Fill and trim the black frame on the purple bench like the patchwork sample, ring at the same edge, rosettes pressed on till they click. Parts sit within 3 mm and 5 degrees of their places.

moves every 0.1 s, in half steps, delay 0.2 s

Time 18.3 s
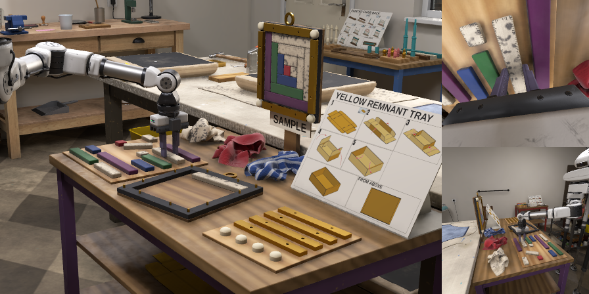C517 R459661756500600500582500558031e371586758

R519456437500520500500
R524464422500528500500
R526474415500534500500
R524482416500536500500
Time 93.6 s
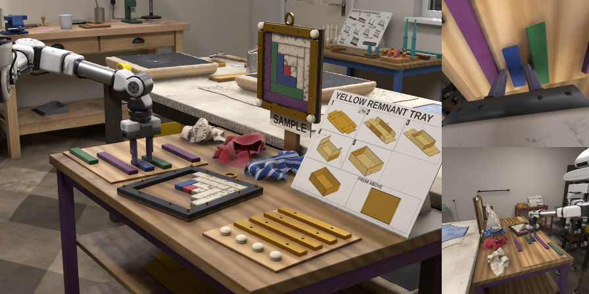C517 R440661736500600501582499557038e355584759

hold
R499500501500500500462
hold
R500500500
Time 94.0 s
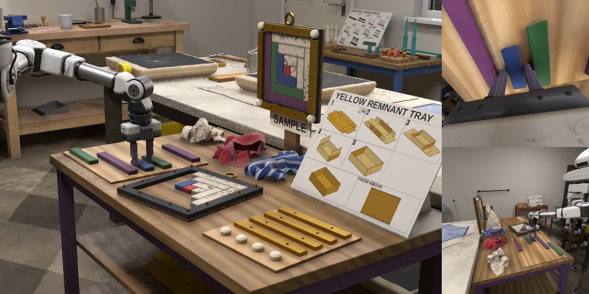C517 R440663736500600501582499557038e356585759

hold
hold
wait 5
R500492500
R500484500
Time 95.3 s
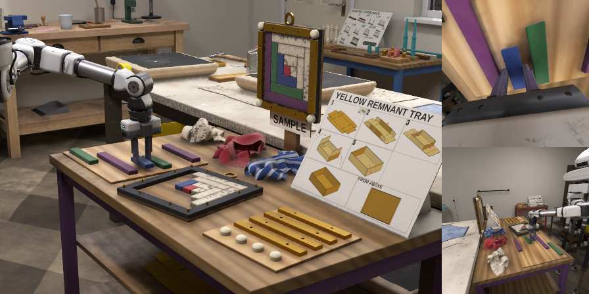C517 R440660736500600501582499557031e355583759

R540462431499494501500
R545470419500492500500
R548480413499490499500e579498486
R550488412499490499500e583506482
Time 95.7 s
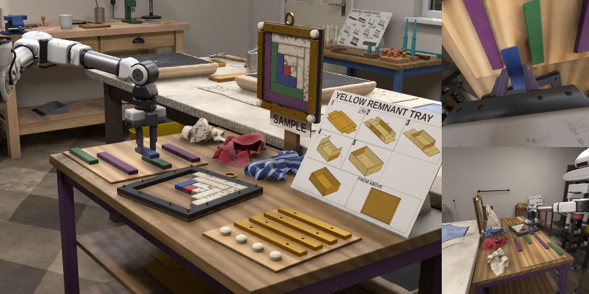C517 R446649726500600501581500559031e364578758

R551496411500490500500e585502477
R551500411500490500500
R551506411497490500500
R550510412497490500500
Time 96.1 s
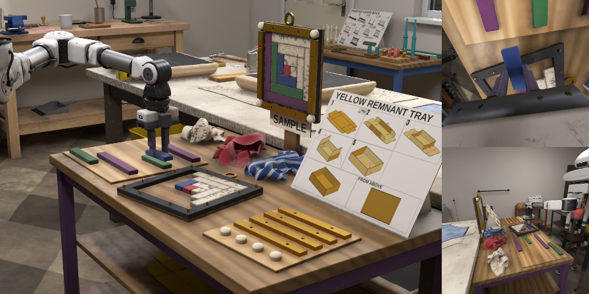C517 R456646709500600501577499564031e382578754

R547514420499492499500
R540518431500494500500
R531520445500496500500
R523520457500496500500
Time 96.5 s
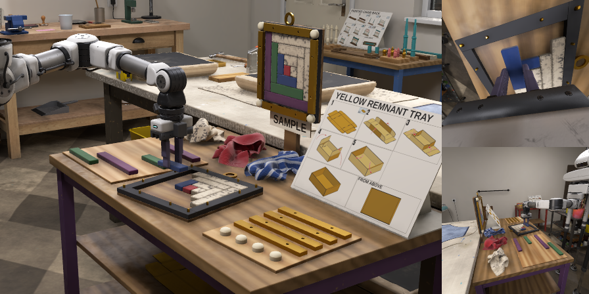C517 R467648690500600500571500570031e400579746

R516516472
R508512485
R503506494
R501502499
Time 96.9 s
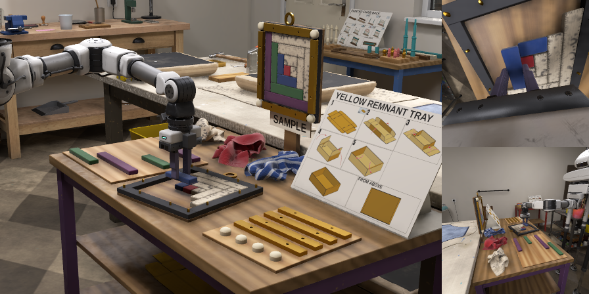C517 R474653678499600500569500572031e410581740

hold
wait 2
R496504501
R492508500501500499500
R492514500
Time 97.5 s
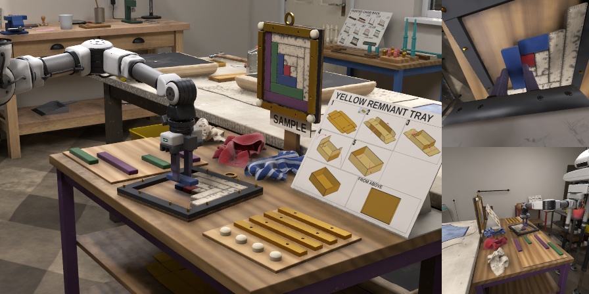C517 R474653678500600500569500572031e410582739

R493520501
R494518500
R499512499
R500510500
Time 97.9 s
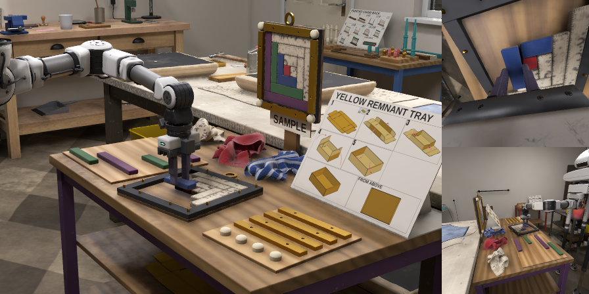C517 R473656678500600501569499572031e410583740

R500512500
R503512500
R506510500
R508508500
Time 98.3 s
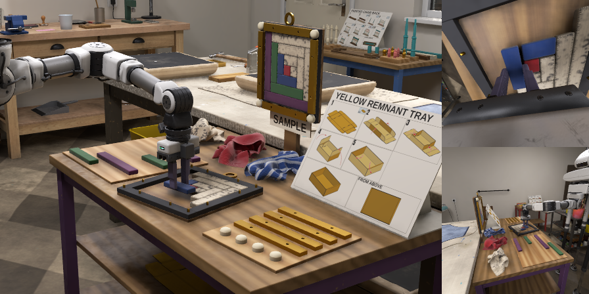C517 R472659678500600501569499572031e410584740

R508504500
R506502500
R503500500500500500510
R500500500500500500507
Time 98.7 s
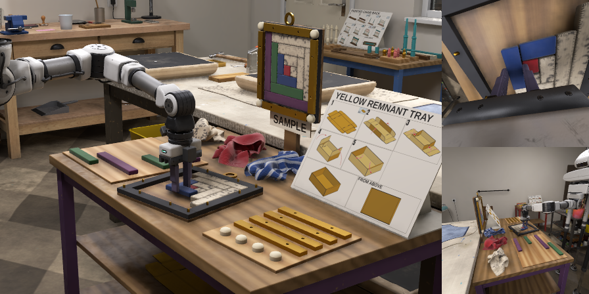C517 R474661678500600501569499572031e411586739

hold
hold
hold
hold
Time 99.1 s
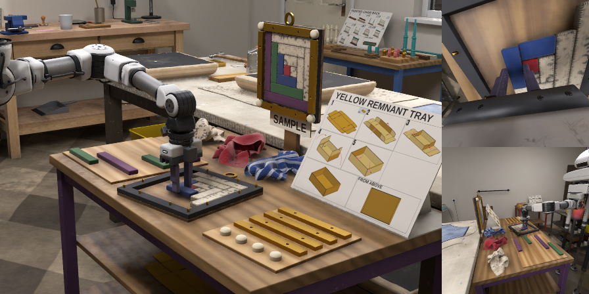C517 R474661678500600501569499572038e411586739

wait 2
R500492500
R500482503
R497470508
R493460519
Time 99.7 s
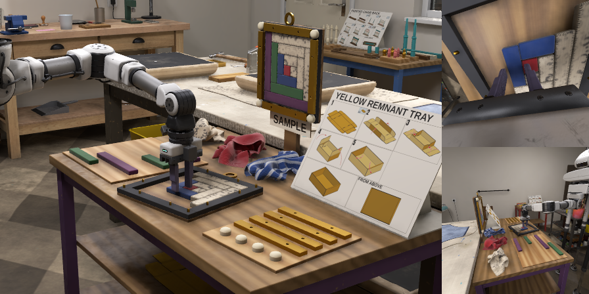C517 R474660678500600501569499572038e411585739

R487454542500502500500
R478456565500504500500
R469466582500506500500
R467476595500506500500e421490544
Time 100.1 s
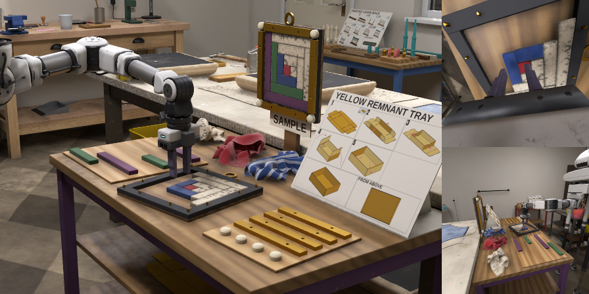C517 R472651685500600501570499572038e407581742

R465484599500506500500e419498541
R465490599500508500500
R464498600500508500500
R465502602500508500500
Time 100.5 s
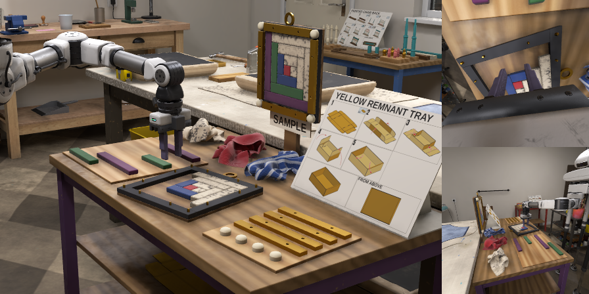C517 R465646705501600501573499568038e390578751

R465506602501508501500
R465512599501506501500
R467516592500504500500
R469520582500504500500
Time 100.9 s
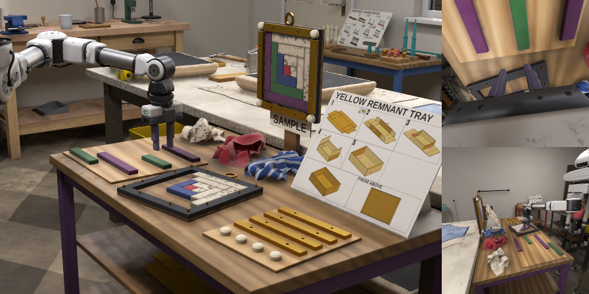C517 R457647727500600500577499564038e374578757

R477522567500504500500
R483522550
R490518531
R493514517
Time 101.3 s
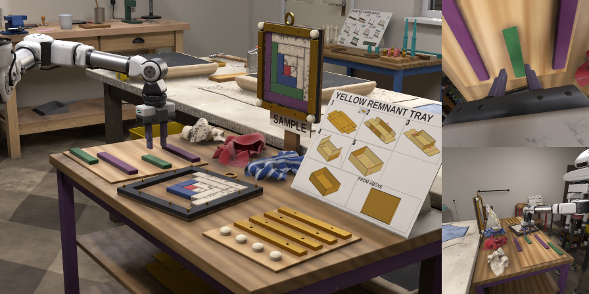C517 R451651743501600500579500561038e363581759

R498508507501500501500
hold
hold
hold
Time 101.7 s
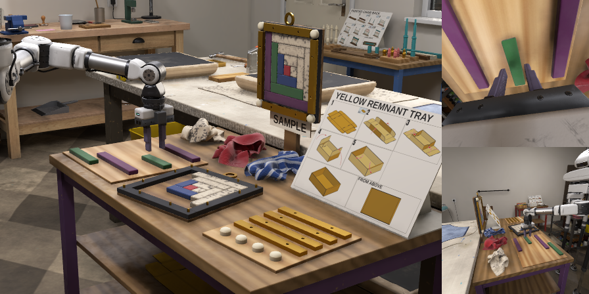C517 R449654747500600500579500561038e361582759

hold
R500504497
R502510496
R502520493
R502528493503500500500
R503530494
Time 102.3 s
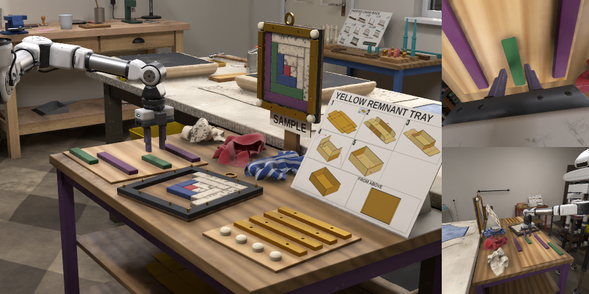C517 R450655746500600500579500561038e361582759

R501526499
R500520500
R500512500
hold
